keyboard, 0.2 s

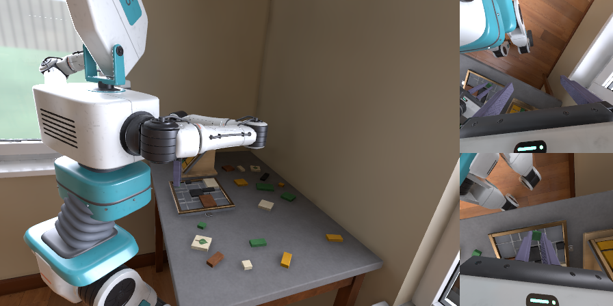R -170 484 909, 0 100 1, -4 -1 100, 23. L -440 276 1013, 0 100 0, -84 0 54, 128. Base. Camera 548, 3 35 94, 100 -9 0

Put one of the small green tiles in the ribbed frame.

R> d18 f3 s38 q12 x10
